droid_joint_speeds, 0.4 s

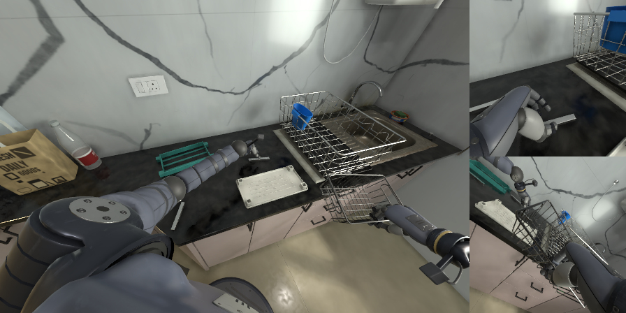R joints 24 66 -36 116 71 -39 -10, 508 -237 346, 23 14 -96, 68 68 27, 0, tips 13 49 123, 21 46 124, 3 53 125, -12 47 120, -27 49 109. L joints 35 27 -34 72 18 -46 79, 710 243 236, 36 -45 -82, -78 -63 1, 13, tips 15 -27 125, 15 -67 125, 6 -43 74, -10 -40 66, -22 -39 60. Torso joints 767. Base. Head 30 46. Camera 120 40 845, 60 35 -72, 51 -86 0

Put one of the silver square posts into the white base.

[-0.02, 0.05, 0.02, -0.02, 0.07, 0.05, -0.09, 1.00, 0.000, 0.000, 0.000, 0.000, 0.000, 0.000, 0.000, 0.000, 0.000, 0.000, 0.000, 0.000, 0.000, 0.000, 0.000, -0.01, 0.00, 0.00, 0.01, -0.01, 0.00, 0.00, 0.86, 0.000, 0.000, 0.000, 0.000, 0.000, 0.000, 0.000, 0.000, 0.000, 0.000, 0.000, 0.000, 0.000, 0.000, 0.000, 0.000, 0.000, 0.000, 0.000, 0.00, 0.00]
